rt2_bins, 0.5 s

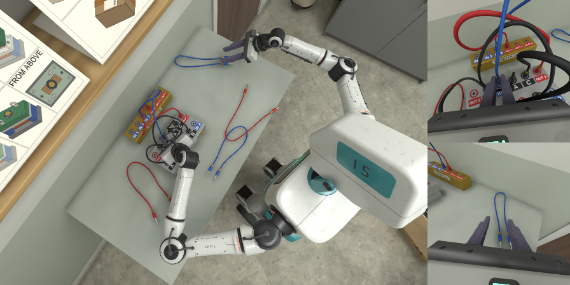R 711 -190 109, 61 51 -61, 64 -77 0, 50. L 587 285 112, 70 5 -71, 8 -100 0, 13. Base. Camera 255 284 1085, 17 -15 -97, -66 -75 0

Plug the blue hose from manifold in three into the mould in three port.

0 128 128 128 128 128 128 156 126 130 94 128 142 129 254 128 128 128
